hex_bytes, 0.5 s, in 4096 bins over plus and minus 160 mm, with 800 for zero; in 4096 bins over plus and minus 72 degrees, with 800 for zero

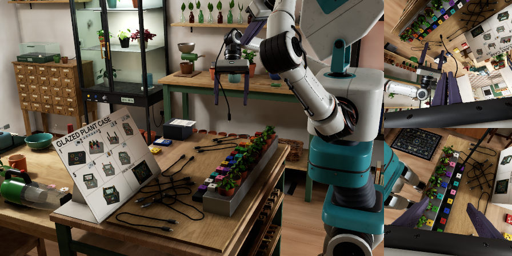R 140 433 1521, -8 89 -45, -97 3 23, 101. L 172 176 1358, -40 71 58, -82 0 -57, 4. Base. Camera 721, -1 33 94, 100 3 0

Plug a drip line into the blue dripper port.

9E97E7A558177F780CA6F800800800800800800FF4800800800
